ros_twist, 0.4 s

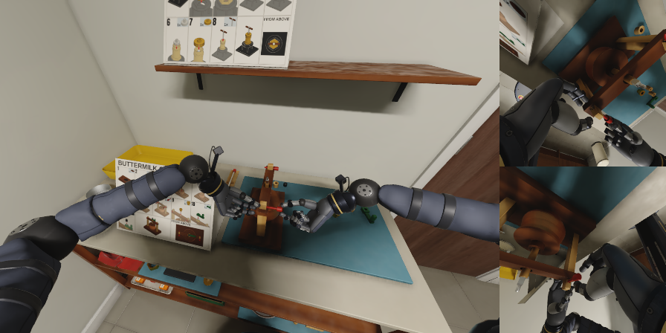R 436 -170 212, 35 94 -3, -25 6 -97, 10, tips 15 29 124, 15 65 125, 6 43 68, -10 42 58, -22 41 54. L 459 -75 217, -33 -88 -34, -31 -24 92, 30, tips 15 -24 124, 24 -69 125, 6 -69 125, -10 -40 66, -21 -39 59. Base. Camera 135 -13 648, 77 -12 -63, -15 -99 0

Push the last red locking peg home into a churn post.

right_twist: {linear: {x: 0.003, y: -0.020, z: 0.042}, angular: {x: 0.00, y: 0.00, z: 0.00}}
right_gripper: {position: 0.013}
right_thumb: {thumb_x: 0.000, thumb_y: -0.003, thumb_z: 0.001}
right_index: {index_x: 0.001, index_y: 0.005, index_z: 0.000}
right_middle: {middle_x: 0.000, middle_y: 0.000, middle_z: 0.010}
right_ring: {ring_x: 0.000, ring_y: -0.008, ring_z: 0.007}
right_little: {little_x: 0.002, little_y: -0.004, little_z: 0.012}
left_twist: {linear: {x: 0.000, y: 0.002, z: 0.000}, angular: {x: 0.00, y: 0.00, z: 0.00}}
left_gripper: {position: 0.030}
left_thumb: {thumb_x: 0.000, thumb_y: 0.000, thumb_z: 0.000}
left_index: {index_x: 0.000, index_y: 0.000, index_z: 0.000}
left_middle: {middle_x: 0.000, middle_y: 0.000, middle_z: 0.000}
left_ring: {ring_x: 0.000, ring_y: 0.000, ring_z: 0.000}
left_little: {little_x: 0.000, little_y: 0.000, little_z: 0.000}
cmd_vel: {linear: {x: 0.000, y: 0.000}, angular: {z: 0.000}}
